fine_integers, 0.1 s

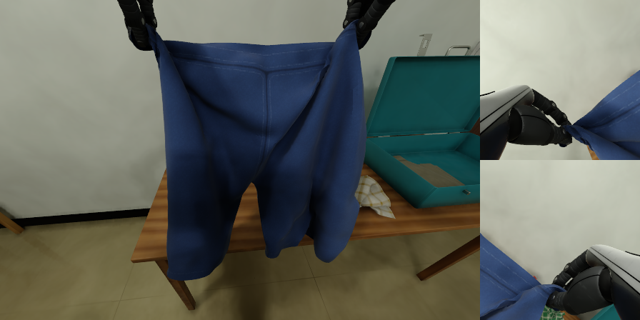R 485 -211 514, 31 -1 -95, 95 -4 32, 0, tips 16 41 125, 22 55 125, 3 50 127. L 486 94 513, 31 1 -95, -95 -2 -31, 0, tips 15 -46 125, 24 -59 126, 3 -55 127. Base. Head -6 37. Camera 195 -9 515, 79 -8 -60, -10 -99 0
48514,-21072,51350,20855,20045,3234,0,1597,4131,12502,2167,5516,12529,348,4988,12710,48637,9373,51346,-20680,20253,-3239,0,1548,-4630,12477,2431,-5872,12557,266,-5507,12689,0,0,0,-1009,6490

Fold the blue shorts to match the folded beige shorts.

48760,-21089,51281,20883,20048,3194,44,1921,7303,10949,1988,3796,11767,499,3688,11986,48879,9437,51276,-20720,20249,-3210,0,1852,-7858,10954,2022,-3924,11707,445,-4203,11995,227,16,1,-998,6476
